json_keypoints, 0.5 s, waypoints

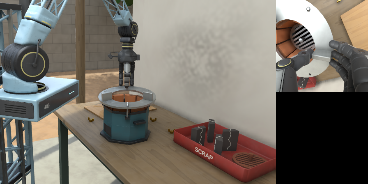R 342 464 245, 4 -12 -99, -26 96 -13, 46, tips 0 -34 176, 30 26 177, 0 35 178, -30 33 178. Base. Camera 679 -915 576, -19 95 -26, 98 21 5
{"arm": {"points": [337.1, 478.5, 364.2, 350.6, 432.2, 249.4, 333.1, 495.3, 240.9], "thumb": [0.0, -34.1, 176.1], "index": [30.3, 26.3, 176.5], "middle": [0.0, 35.3, 178.1], "ring": [-30.3, 33.3, 178.1]}, "base": [0.0, 0.0, 0.000]}

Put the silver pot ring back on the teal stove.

{"arm": {"points": [333.2, 495.3, 345.4, 347.7, 443.5, 235.1, 334.1, 491.4, 222.7], "thumb": [0.0, -7.1, 165.9], "index": [30.3, 18.7, 174.5], "middle": [0.0, 15.7, 173.1], "ring": [-30.3, 18.3, 174.1]}}
